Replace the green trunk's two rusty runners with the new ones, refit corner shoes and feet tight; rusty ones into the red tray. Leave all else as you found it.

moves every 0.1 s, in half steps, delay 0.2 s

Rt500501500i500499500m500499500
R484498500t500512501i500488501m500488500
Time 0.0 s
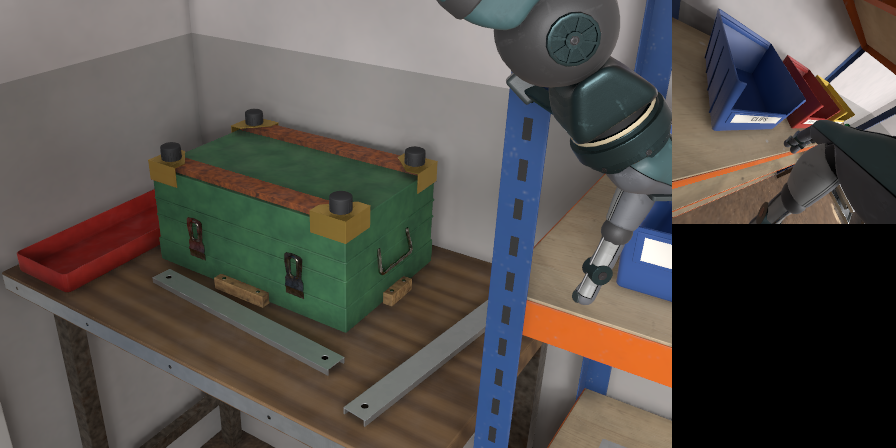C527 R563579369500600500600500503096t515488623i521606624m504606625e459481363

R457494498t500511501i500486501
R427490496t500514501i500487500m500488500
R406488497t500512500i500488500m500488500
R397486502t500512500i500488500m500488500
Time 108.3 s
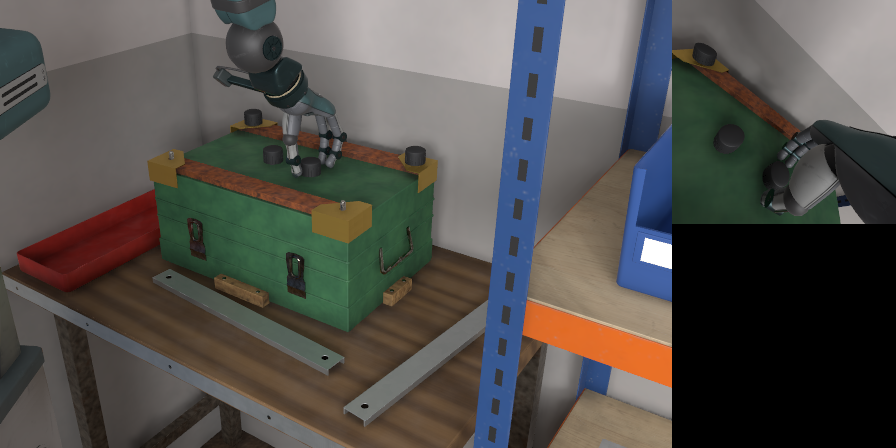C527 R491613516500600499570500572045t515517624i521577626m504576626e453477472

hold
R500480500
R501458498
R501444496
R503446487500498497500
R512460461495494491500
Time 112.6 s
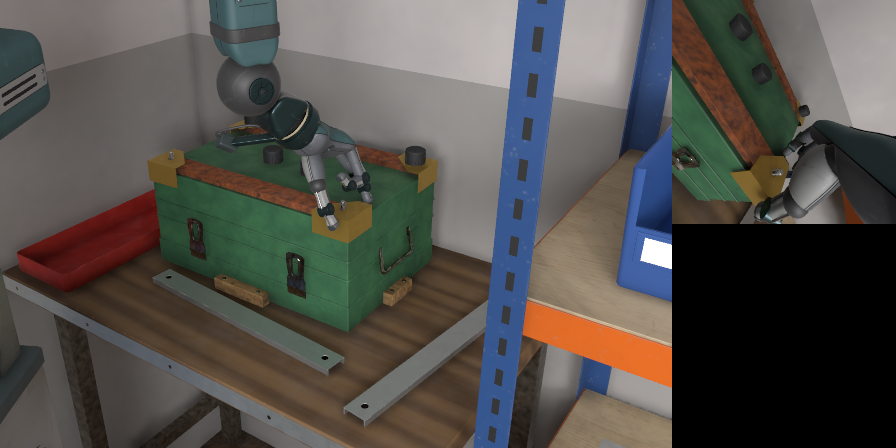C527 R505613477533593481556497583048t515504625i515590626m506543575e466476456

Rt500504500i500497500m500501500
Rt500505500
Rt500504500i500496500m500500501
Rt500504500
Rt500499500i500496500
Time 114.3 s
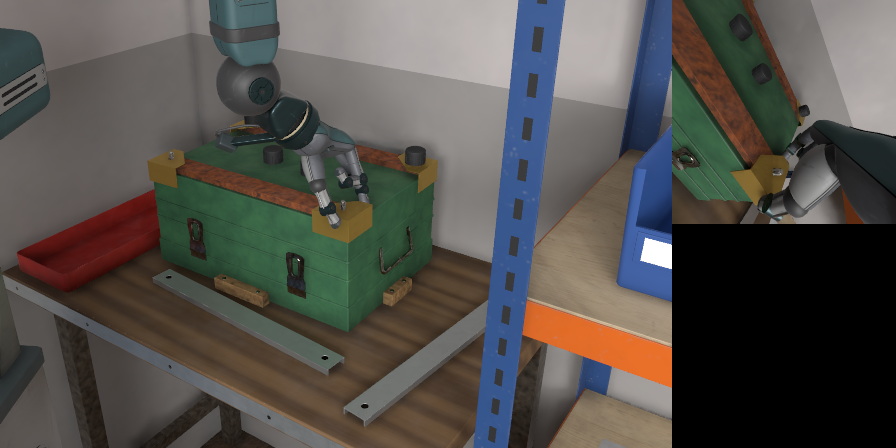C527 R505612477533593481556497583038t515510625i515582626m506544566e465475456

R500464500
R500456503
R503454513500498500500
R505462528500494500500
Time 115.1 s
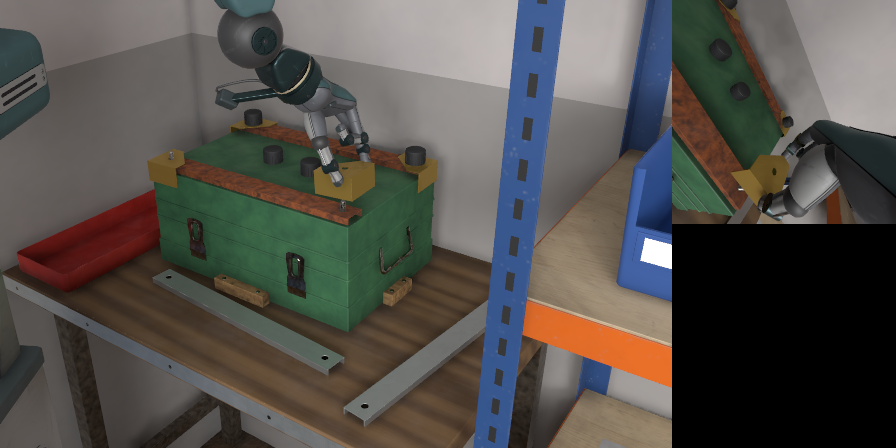C527 R506599485534593483552497585038t515510625i515582626m506544566e457465456

R511510567500490500500
R506522542
R503530521
R499532507
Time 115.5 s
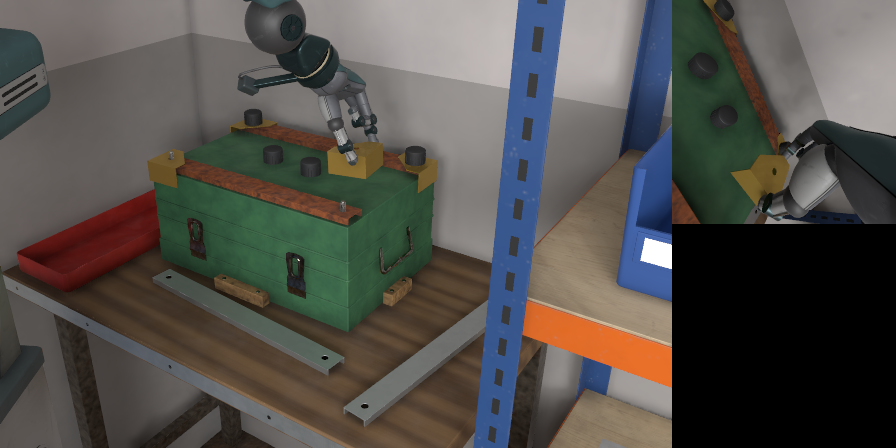C527 R510601501535593485545497589038t515510625i515582626m506544566e457470463

R499526502501500498500
R497520500
R499512502
hold
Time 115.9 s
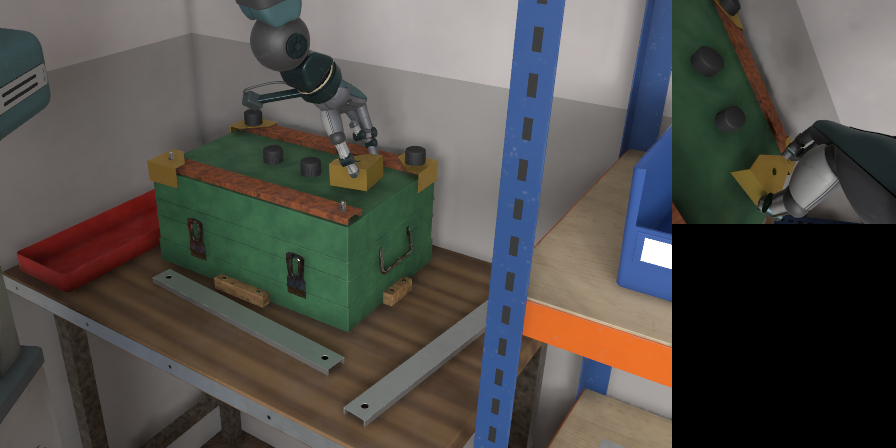C527 R510607503535593486544497590038t515510625i515582626m506544566e459475465

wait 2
Rt500503500i500497500
Rt500499500i500499500
Rt500498500i500502500
Rt500496500i500504500
Rt500493500i500508500m500500502
Rm500500505
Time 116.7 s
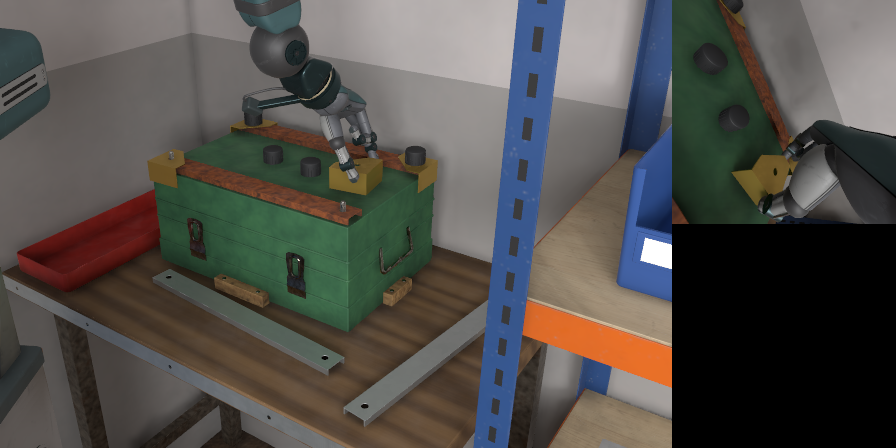C527 R510608503535593486544496590040t514509625i515584626m506544566e459476465

Rm500500506
Rt501499500m500500505
Rm500500503
Rm500500502
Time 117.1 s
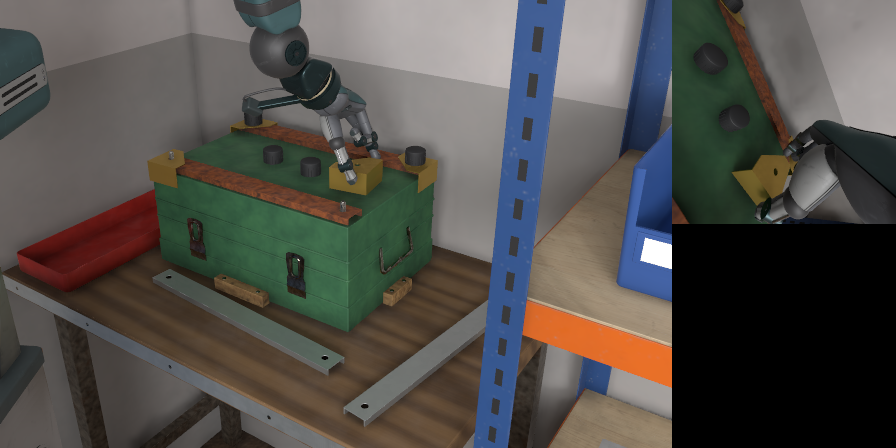C527 R510608503535593486544496590050t515503625i515591626m506544571e459476465

hold
Rm500500501
hold
R500488500
R500470500
R487460503500500503500
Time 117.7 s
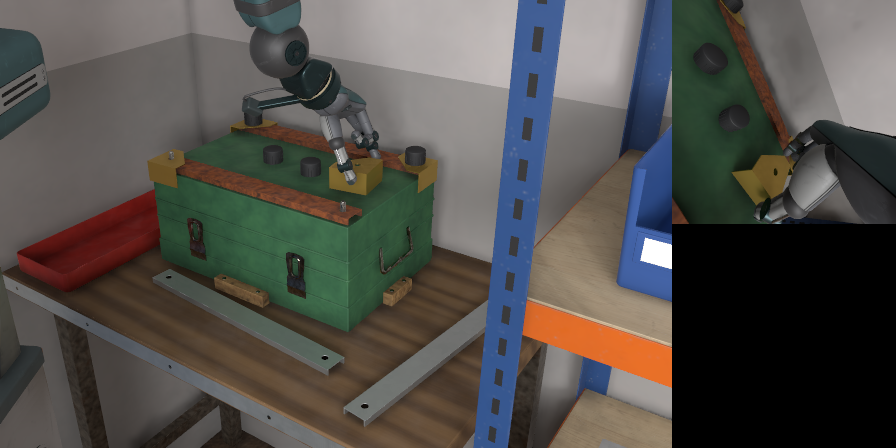C527 R510608503535593486544496590050t515503625i515591626m506543574e459475465

R464464509505502507500
R438474518509504511500
R416488526514506514500
R402496530514508517500
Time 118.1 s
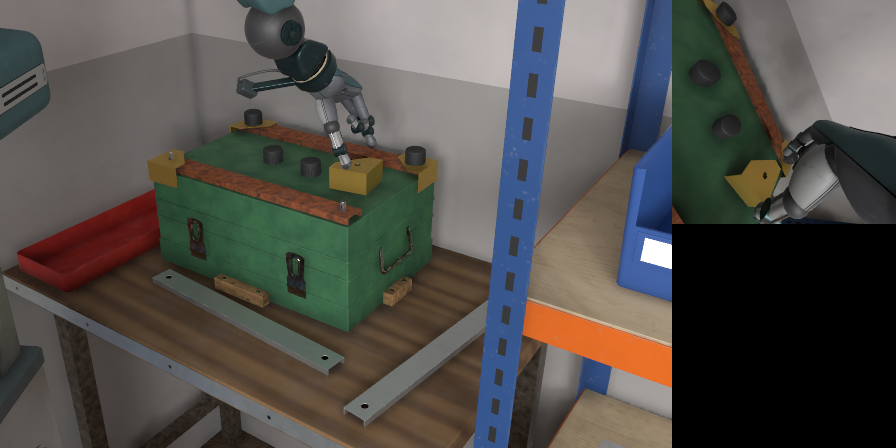C527 R505601505532594488545496589050t515503625i515591626m506543574e454468464

R398500532516508519500
R396500533515506520500
R395500532515506520500
R396500533513504519500
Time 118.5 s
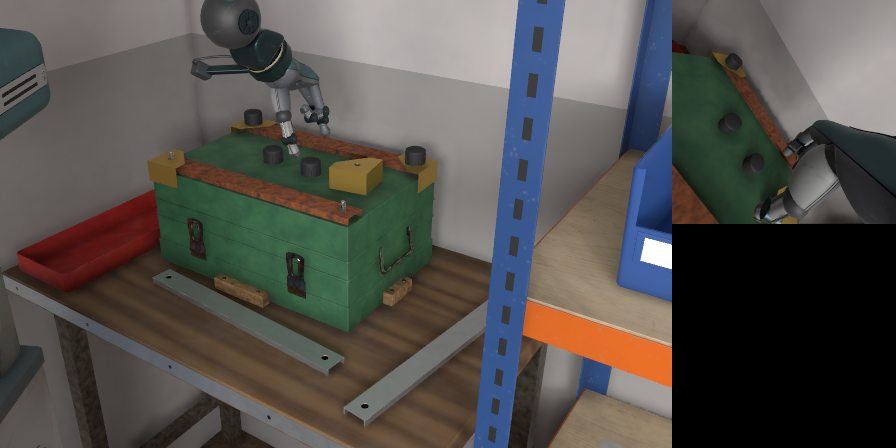C527 R485600511520598497550492586050t515503625i515591626m506543574e446465469

R396500533512504520500
R396500533510504522500
R395502532510502522500
R395502532510502522500
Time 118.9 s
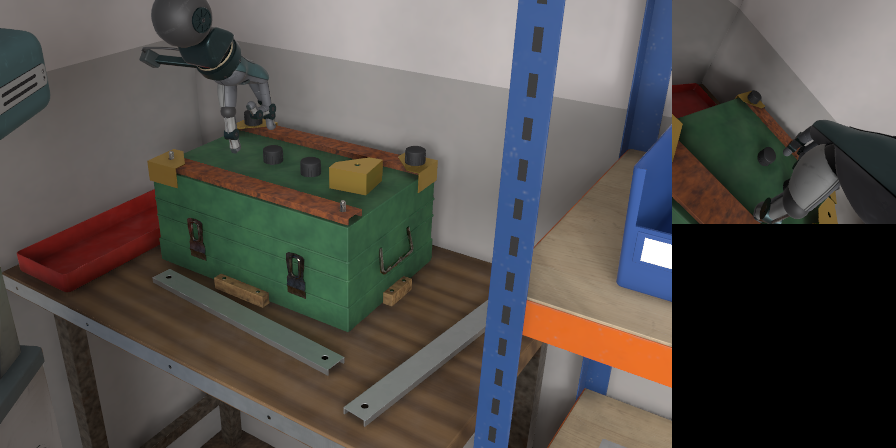C527 R464600517506600506554492584050t515503625i515591626m506543574e437463474

R394502533509502521500
R406506531507500519500
R427518522506500515500
R453528515502500510500
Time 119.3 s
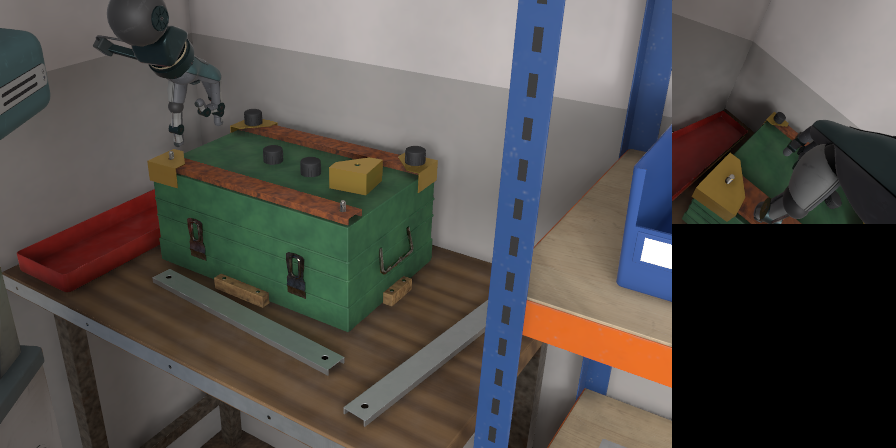C527 R442600524492599512556495582050t515503625i515591626m506543574e427463480

R478534508500500506500
R492530504
hold
hold
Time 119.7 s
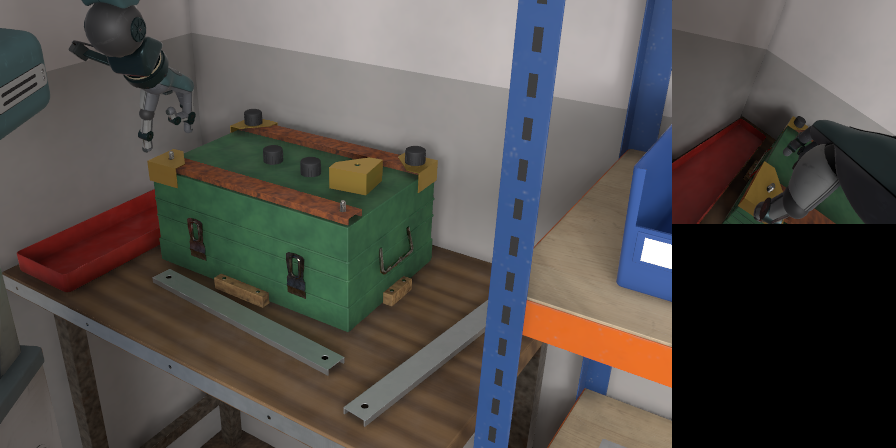C527 R434606526485598514557497582050t515503625i515591626m506543574e425469485

hold
hold
hold
hold
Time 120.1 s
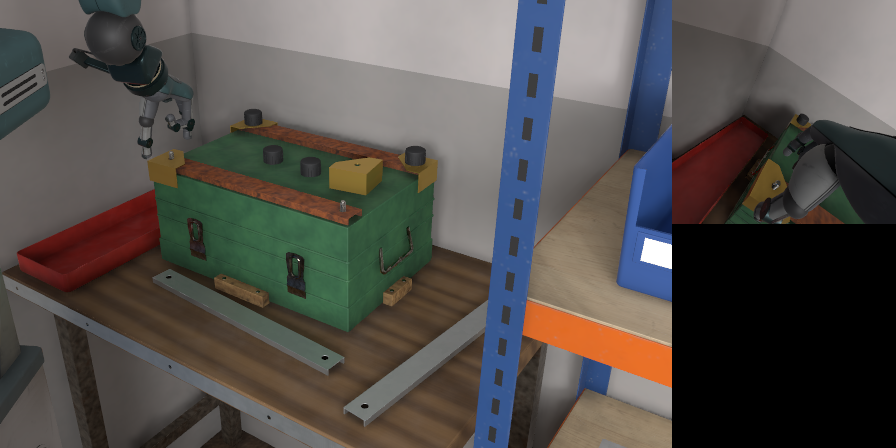C527 R433607526485598514557497582050t515503625i515591626m506543574e425469485

hold
R502514501500498497500
R500528503498494496500
R500532503
R499526502
R500514500
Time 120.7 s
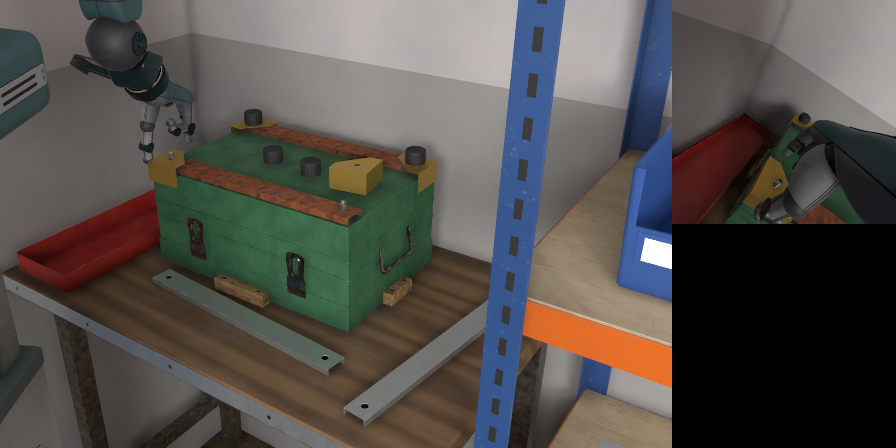C527 R434611527487598513555497584050t515503625i515591626m506543574e426473488

hold
hold
hold
Rt500511500i500491500
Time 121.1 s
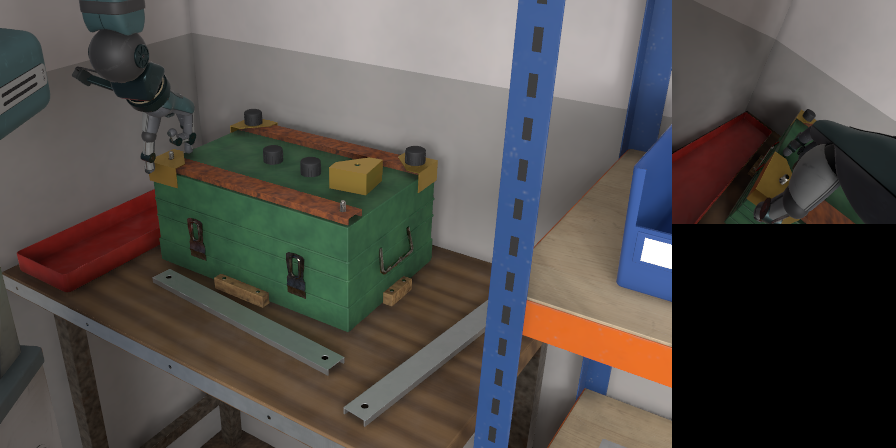C527 R434613527487598513555497584050t515503625i515591626m506543574e426475489

hold
Ri501491500
Rt500501500i501500500m500500499
Rt500503500i500499500m500500497
hold
Rt500506500i500496500m500500497
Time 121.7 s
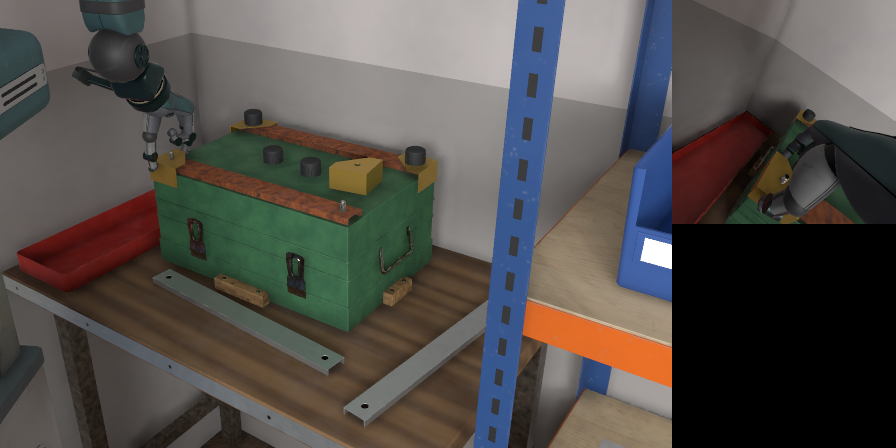C527 R434613527487598513555497584039t515510625i515584626m506544573e426475489

Rm500500497
Rm500500497
Ri500496499m500500497
Rm500500497
R500496500
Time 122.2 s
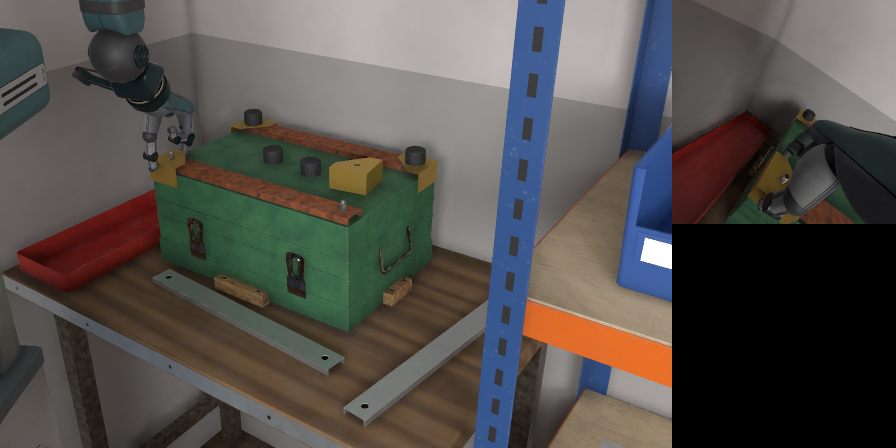C527 R433613527487598513555497584038t515511625i515583626m506544568e426475489

R500488500m500501498
R500480500
R500476500
R500468500
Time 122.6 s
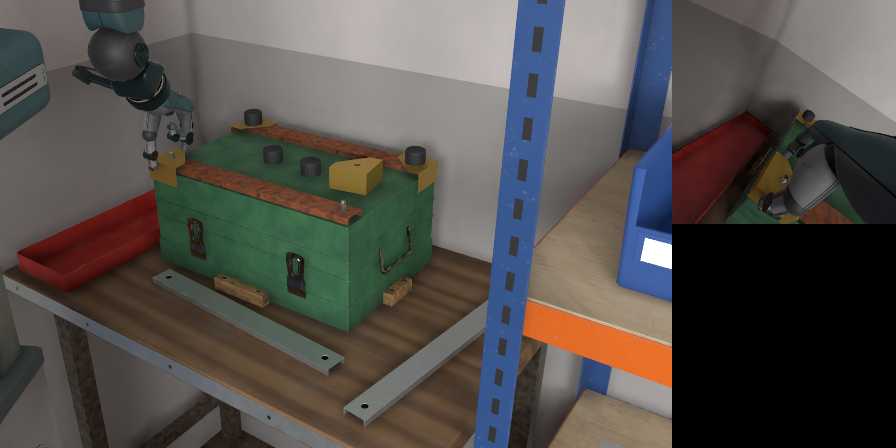C527 R433612527487598513555497584038t515511625i515582625m506544566e426473488

R500458500
R507452504
R516458509500502500500t501507499i501495500
R538470524500506500500
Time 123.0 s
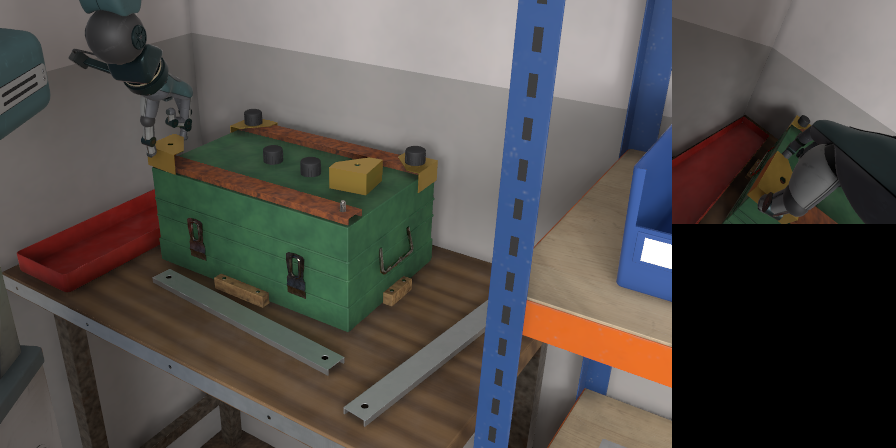C527 R434604527487598513555496584038t515511625i515583625m506545565e424466483

R563484540500510500500
R581496550500514500500t500506500i500494500
R585500551500514500500i500496500
R572506542500510500500t500503500i500497500m500499501
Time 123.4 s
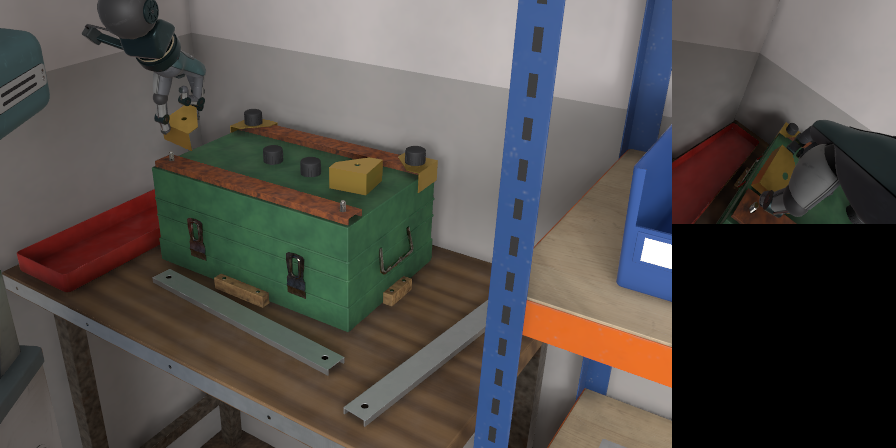C527 R443599533488598513559496581033t516515624i516580625m506545565e428464480

R549516526500506500500i500499500m500499502
R528526513t501502500m500499503
R512530505t500502500m500500503
R504530501501500498500i500499500m500500503
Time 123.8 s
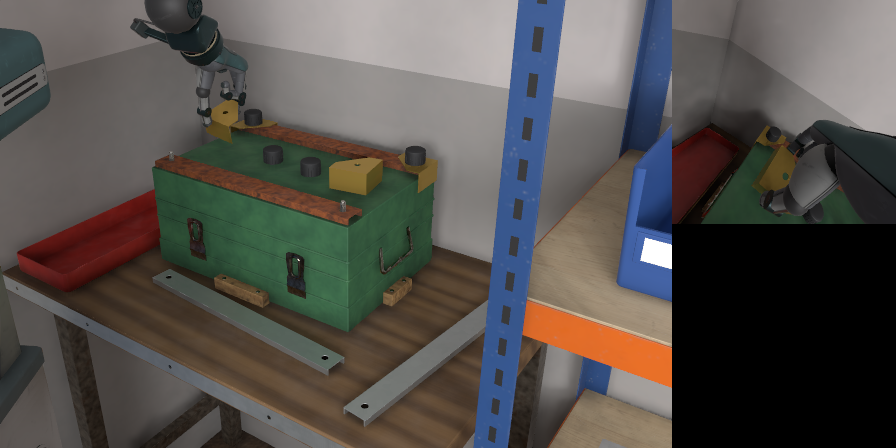C527 R455602541488598514564497577032t515514625i515580625m506544567e433470482

R501524498t500502500m500500503
R501516498
Rt500501500
R500502500m500500501
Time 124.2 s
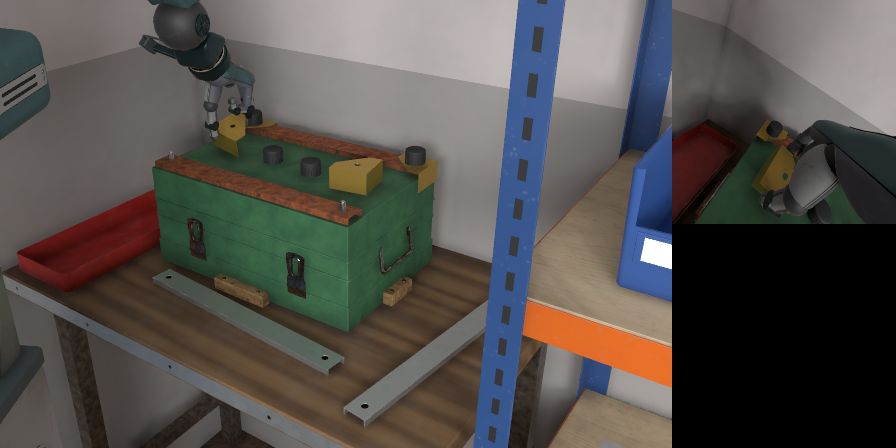C527 R456607541489598514564496577033t516514625i515580625m506543570e434474484

hold
Ri500499500m500500501
Rt500501500i500499500
Rt500501500i500499500m500500499
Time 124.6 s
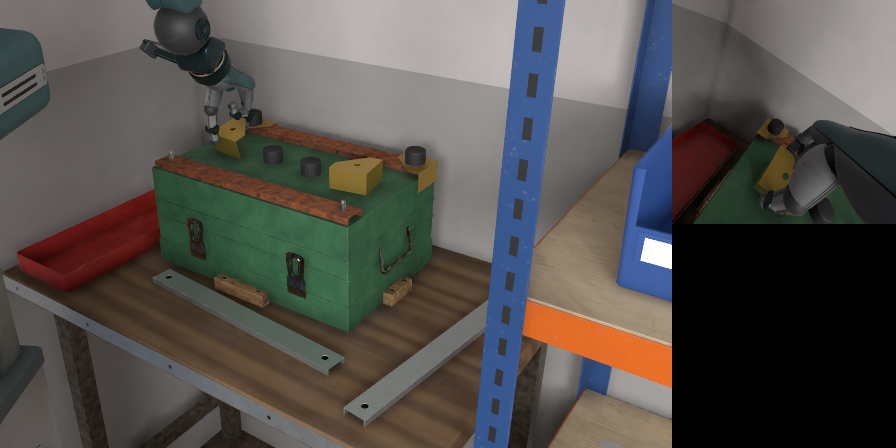C527 R456608541489598514564496577033t516514625i515580625m506543572e434474485

Rt500498500i500502500m500500499
Rt500495500i500505500
Rt500489500i500511500m500500501
Rt500481500i500519500m500500502
Ri500515500
Rm500500502
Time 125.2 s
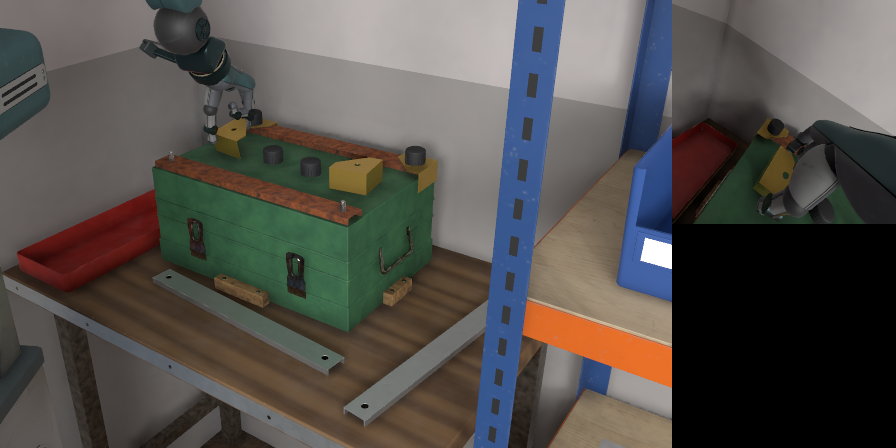C527 R456608541489598514564496577051t515502625i515593626m506543572e434474485

hold
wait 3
R500482500
R500466500
R498456499
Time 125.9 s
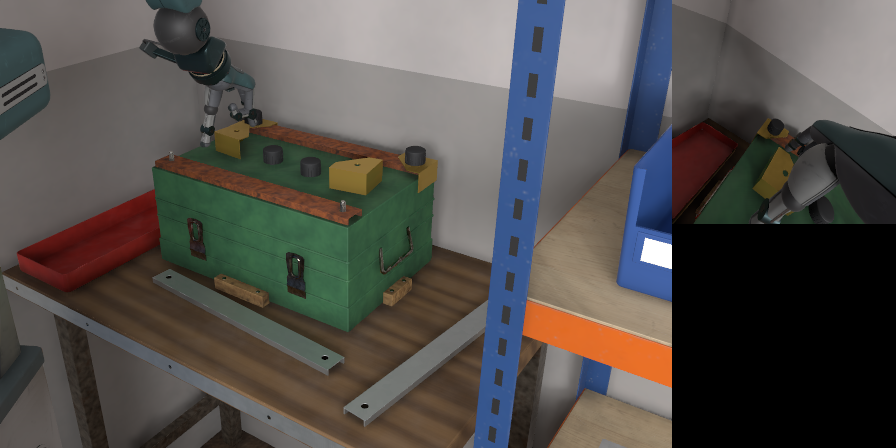C527 R456608541489598514564496577064t515493625i515601625m506543574e434473484

R498460499
R500476500
R500492500
hold
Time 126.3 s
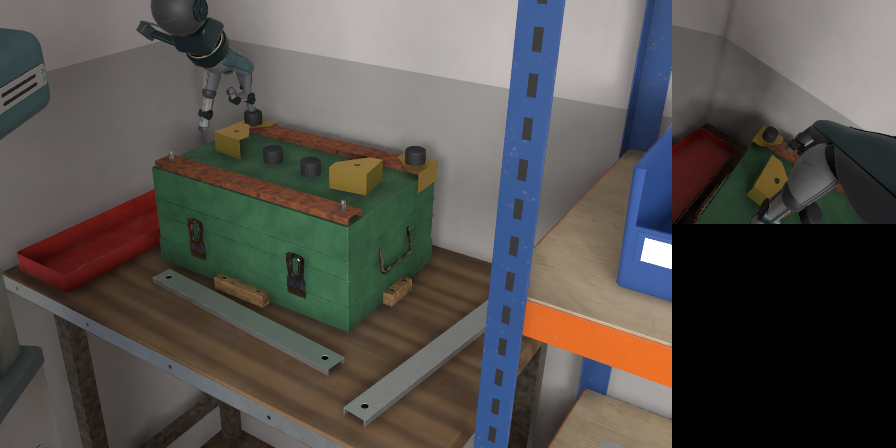C527 R456599541489598514564496577064t515493625i515601625m506543574e432467481

hold
Rm500500501
Rt500499500i502501500m499501512
Rt500497499i504503499m498510532
Rt500496499i505505499m498539546
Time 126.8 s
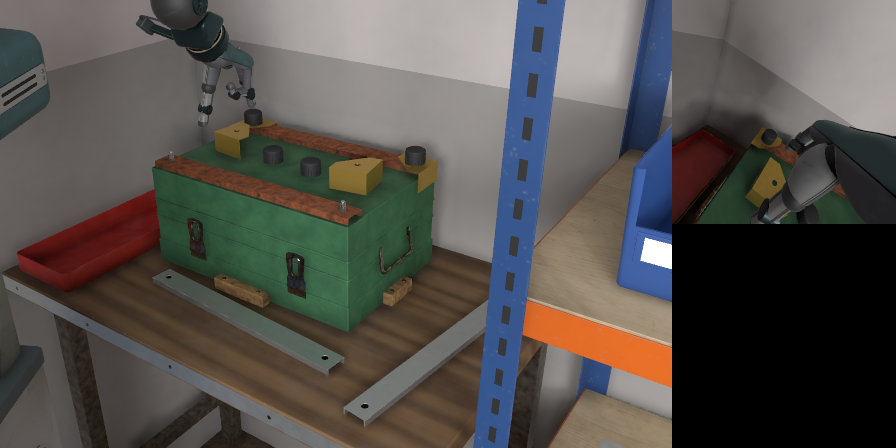C527 R456599541489598514564496577064t515493625i516601625m506543577e432467481

Rt500496499i504504499m499559537
Rm500545518
Rm500526502
Rm500511499
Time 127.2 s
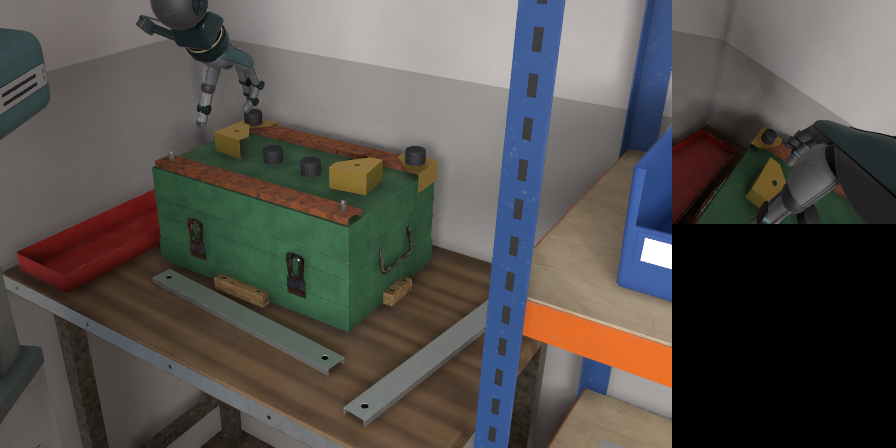C527 R456599541489598514564496577096t515489623i521605624m504595626e432467481

hold
hold
R495500478498498499500t500512501i500488501m500490500
R490500453495496496500t500516501i500484501m500487500
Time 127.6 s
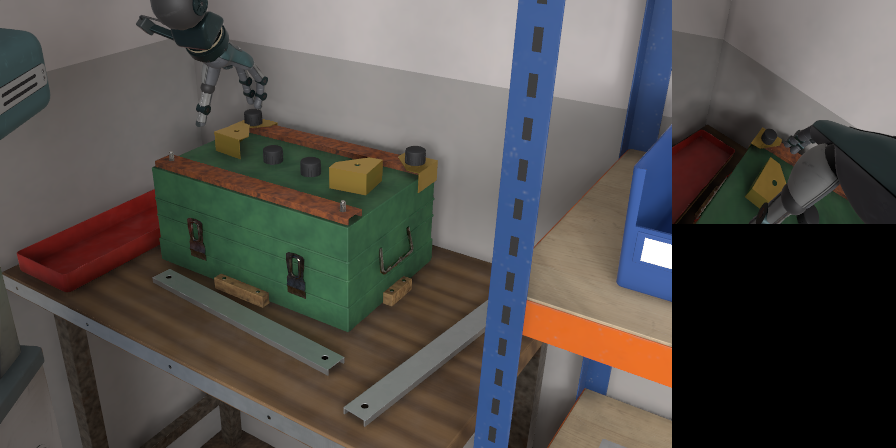C527 R456599541489598514564496577096t515488623i521605624m504606625e432467481

R485500427491494495500t500514500i500487500m500488500
R483502415490492494500t500512500i500489500m500488500
R481504408488490493500t500506500i500489500m500488500
R481506414491492492500t500507500i500494500m500489500
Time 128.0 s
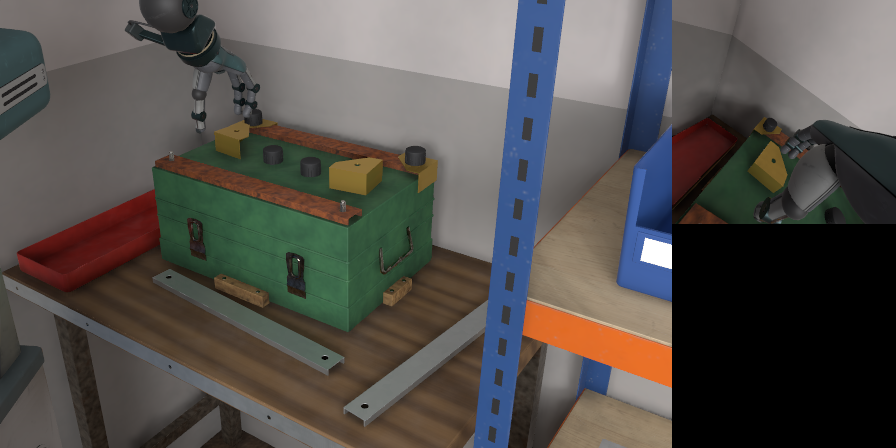C527 R454599527492599509561498579069t515505624i521588625m504591625e432463477

R487518437494494495500t500505500i500496500m500495500
R492534462494496498500t500505500m500497500
R497540485i500497500m500499500
R501532496i500499500
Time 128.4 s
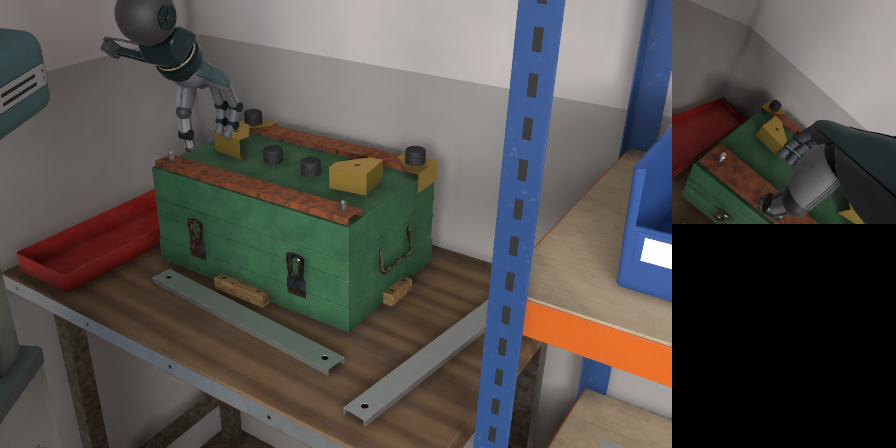C527 R451603514496600504557500582053t515512624i521581625m504581625e434463476

R501518498t500503500i500497500m500498500
R500506500t499500500i500501500m500499500
Ri500501500
Rt500499500m500501500
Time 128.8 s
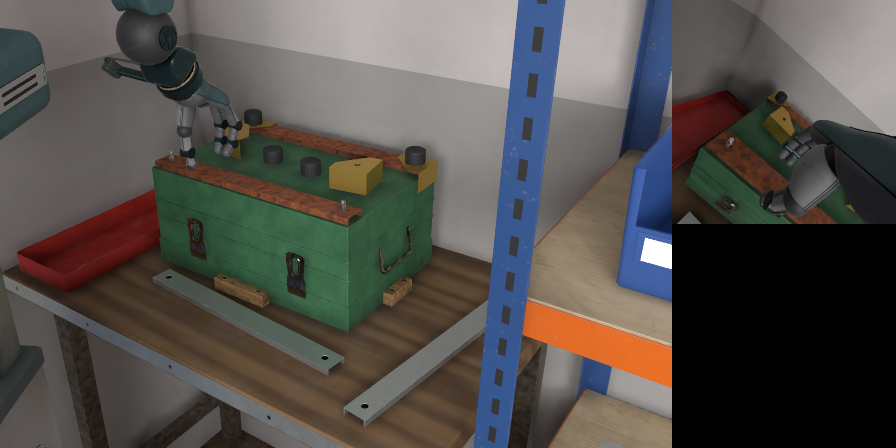C527 R451607513496600503557500582049t515515624i521579625m504579625e436467479

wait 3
R500512500
R503524500
R503526500
R502520501
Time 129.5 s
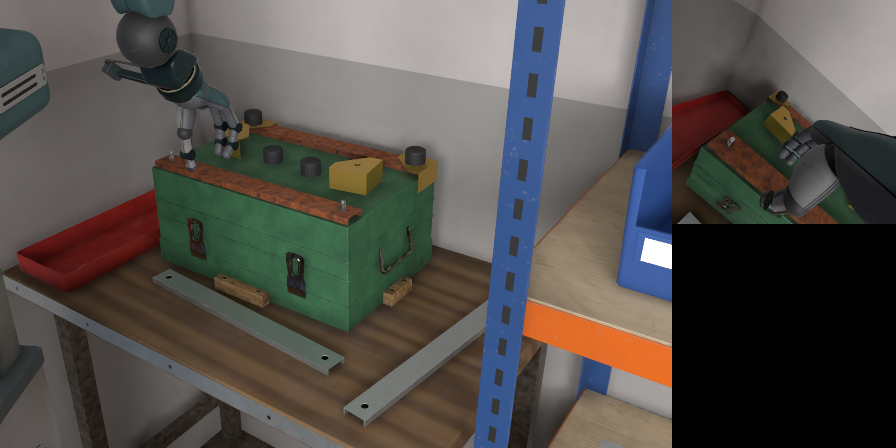C527 R451610513496600503557500582051t515514624i521580625m504580625e437470480

R498516499
R500514500
R500510500
hold
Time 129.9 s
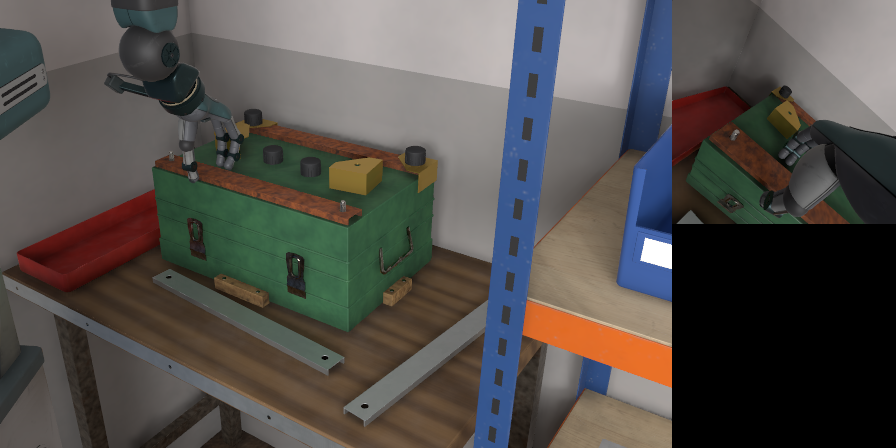C527 R451614513496600503557500582051t515514624i521580625m504579625e438473482

hold
Rt500505500i500495500m500496501
hold
Rt500505500i500495500
Rt500504500i500495500m500496500
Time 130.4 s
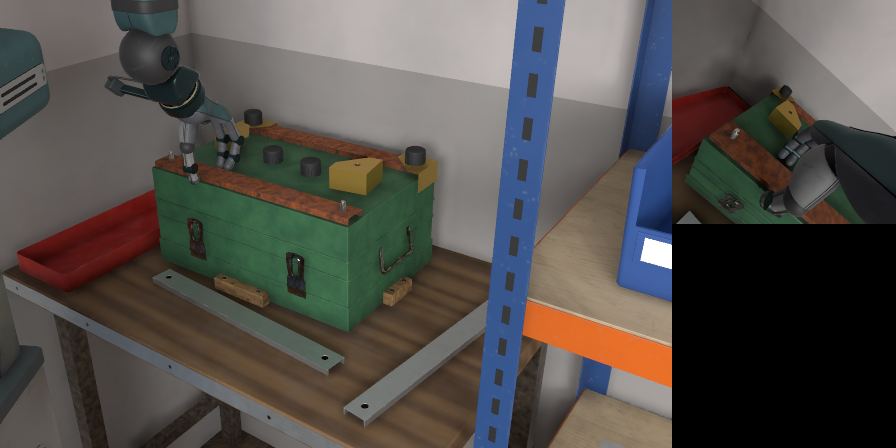C527 R451614513496600503557499582047t515516624i521577625m504578625e438473482

Rt500504500i500495500m500496500
Rt500504500i500495500m500496500
Rt500504500i500495500m500496501
Rt500499500i500498500
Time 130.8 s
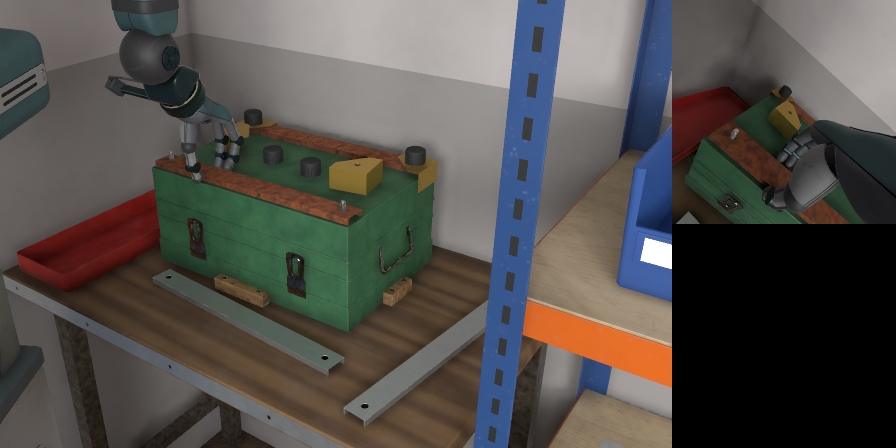C527 R452614513496600503557499582038t515521624i521571625m505576625e438473482

Ri501500500m500496501
Rm500495500
hold
Rm500495500
Ri499500500
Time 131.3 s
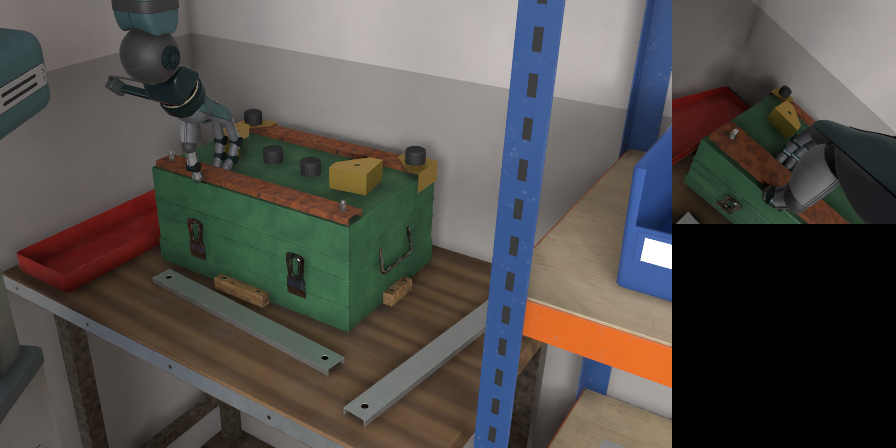C527 R452614513496600503557499582036t515520625i522570626m505571625e438473482

Rm500496501
Rt500505499i499496499m499500500
Rt501513498i500492498m500498499
Rt501520496i500488497m500496499
Rt501520496i500488497m500494499
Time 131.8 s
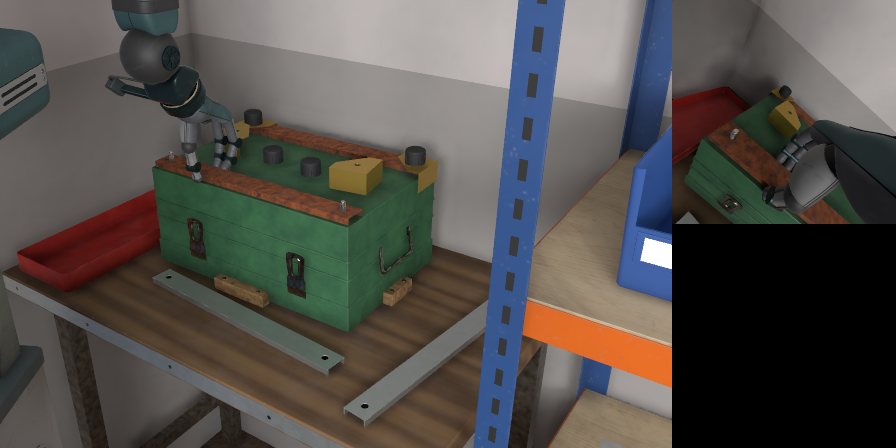C527 R451614513496600503557499582032t515522624i521568625m504569624e438473482

Ri499487497m500493499
Rt501519495m500493498
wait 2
R498498499
R498490499
R500484500
R500482500
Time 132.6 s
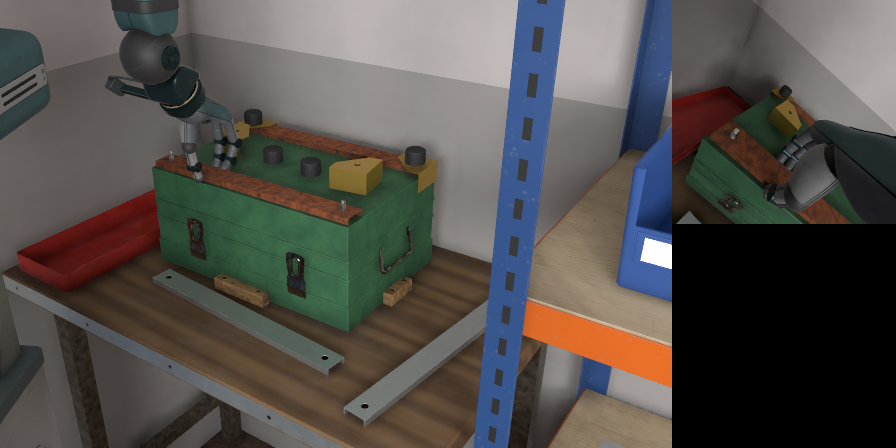C527 R451613513496600503557500582031t515523624i520568625m504569625e438473481

R502484501502502501500
R505486504
R505494504502502501500
R505502504502502501500
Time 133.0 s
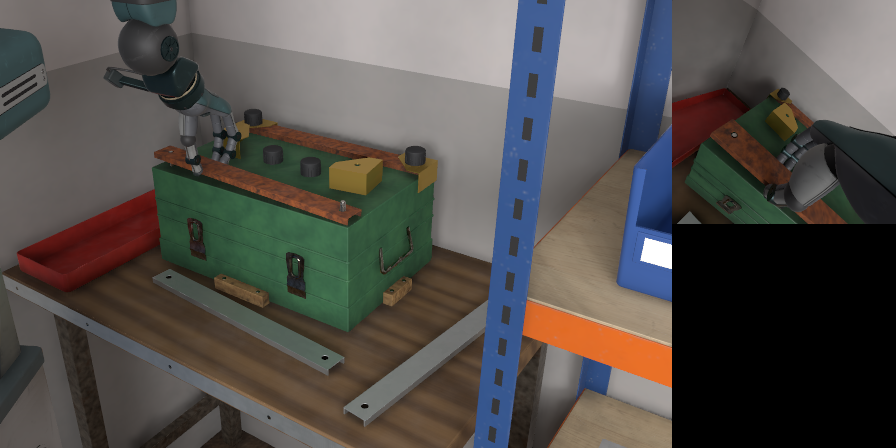C527 R451610513495600504558500582031t515523624i520568625m504569625e437470480

R503506503
hold
hold
hold
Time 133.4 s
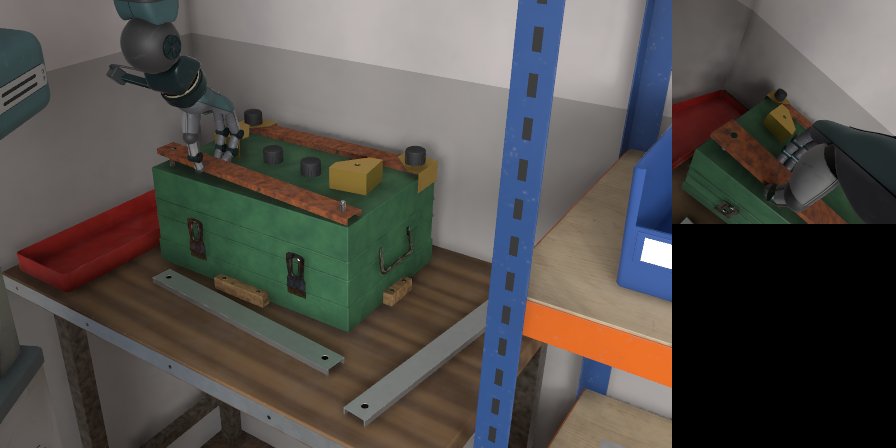C527 R452610514495600504559500581031t515523624i520568625m504569625e437470480

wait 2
Rt501509498i500493498m500497499
Rt500499500i500499500m500499500
Rt500498500i500502500m500502500
Rt500497500i500505500m500505500
Rt500492500i500511500m500510500
hold
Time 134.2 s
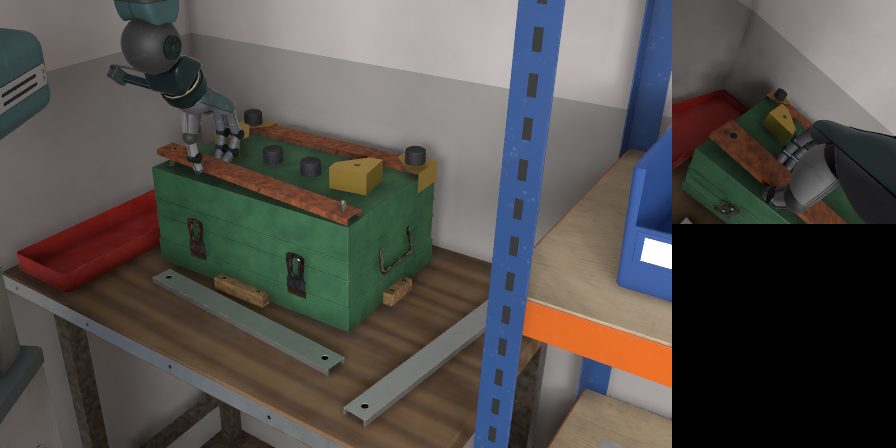C527 R452610514495600504559500581036t515520624i520571625m504571625e437470480

Rt500496500i500506500
hold
Ri501500500
hold
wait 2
